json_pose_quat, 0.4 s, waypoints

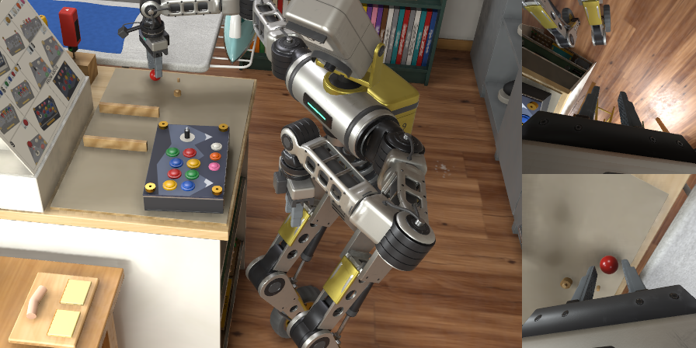R 251 -642 907, 0 0 -100, -3 -100 0, 45. L 279 179 1017, 0 0 -100, 29 96 0, 34. Base. Camera 919 1088 2071, -40 -65 -65, -87 49 4
{"right": {"position": [0.251, -0.642, 0.907], "rotation": [0.001, -1.000, 0.013, -0.001], "gripper": 0.045}, "left": {"position": [0.279, 0.179, 1.017], "rotation": [0.000, 0.145, 0.989, 0.000], "gripper": 0.034}, "base": [0.000, 0.000, 0.000]}

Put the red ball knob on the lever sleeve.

{"right": {"position": [0.251, -0.641, 0.889], "rotation": [0.001, -1.000, 0.013, 0.000]}}
